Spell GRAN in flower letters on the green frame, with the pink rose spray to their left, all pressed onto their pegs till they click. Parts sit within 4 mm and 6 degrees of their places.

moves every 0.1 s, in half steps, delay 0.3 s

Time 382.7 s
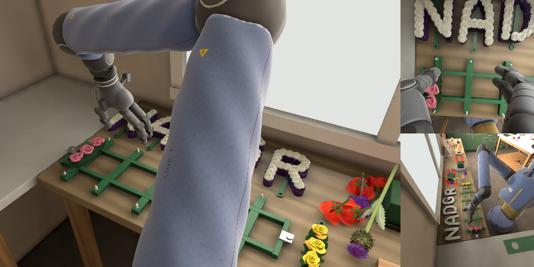C535 R453641454511597523590500457120t500428677i515571678m485571678e520529358

R599498509503494498500e565508474
R599496509503494498500e563510474
R597496511503496498500e564516475
R597498511505496496500e577538483
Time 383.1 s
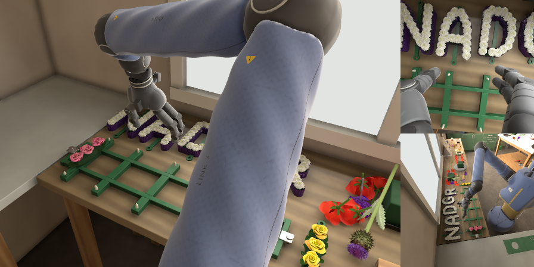C535 R475641457511596526592500461120t500428677i515571678m485571678e535530352

R597500511505494496500e577540483
R599500509
R596496509503496498500
R596496509503496498500e562534477
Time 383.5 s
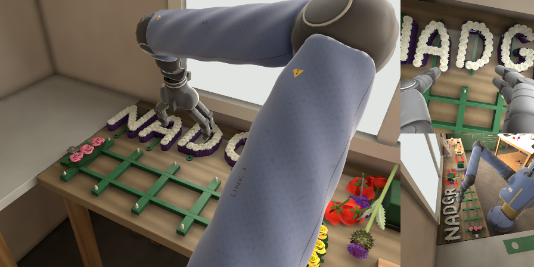C535 R497641460511595529594500465120t500428677i515571678m485571678e551536347

R597498511503496498500e566548481
R597506511e557542483
R592516510502500499500e544532485
R578524508
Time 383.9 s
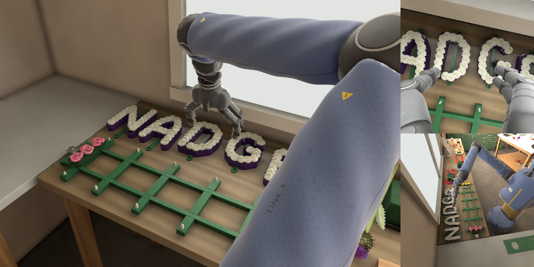C535 R519641463511594532595500468120t500428677i515571678m485571678e565542341

R549536506e533544501
R524540502e532554509
R507526500e522540509
R499508498
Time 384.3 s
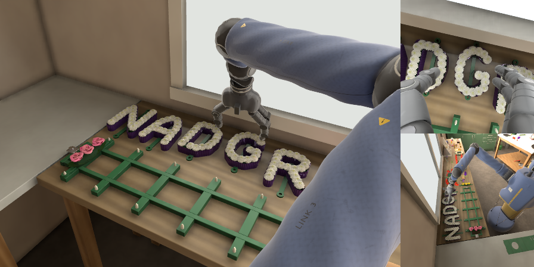C535 R538646465510594532595500469120t500428677i515571678m485571678e573549339

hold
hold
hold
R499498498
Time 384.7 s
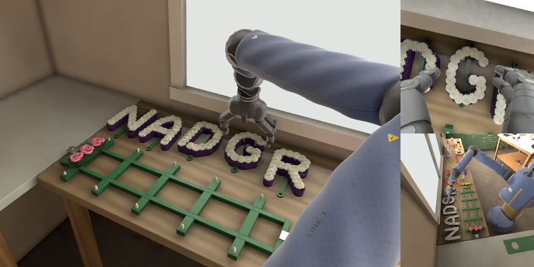C535 R540651465511594533595500469120t500428677i515571678m485571678e576553339

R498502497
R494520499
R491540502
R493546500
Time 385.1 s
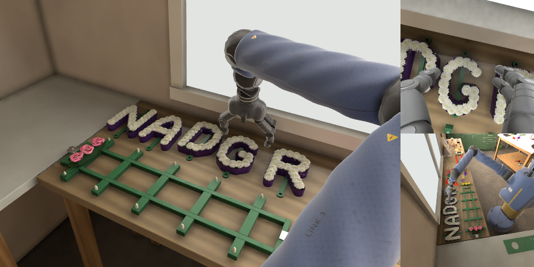C535 R540651465511594533595500469120t500428677i515571678m485571678e576554339

R497536500
R498520497
R498504497
hold
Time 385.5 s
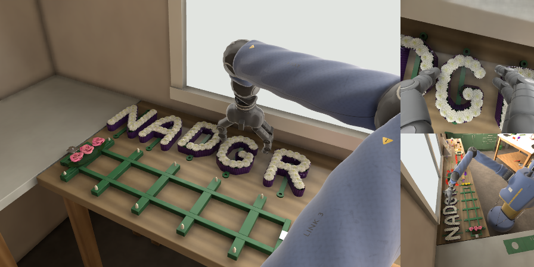C535 R539660466511594532595500469120t500428677i515571678m485571678e577558342

hold
hold
hold
hold
R499494498
